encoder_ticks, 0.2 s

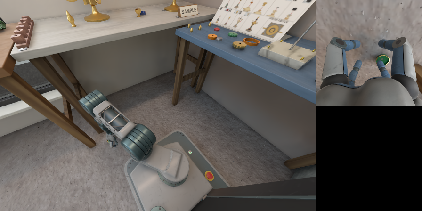R joints -35 14 66 105 0 9 -25, 508 215 58, 0 0 -100, 70 72 0, 75, tips 0 -46 158, 47 0 158, 0 48 158, -47 0 158. Torso joints 13. Base. Head -33 51. Camera 4 122 980, 53 -34 -77, -54 -84 0
1654,2202,2804,3242,2047,2145,1768,75,0,-46,158,47,0,158,0,48,158,-47,0,158,13,0,0,2048,1674,2625

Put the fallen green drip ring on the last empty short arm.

1661,2192,2815,3205,2047,2170,1749,63,0,-40,157,38,0,156,0,38,156,-39,0,156,13,0,0,2048,1675,2625
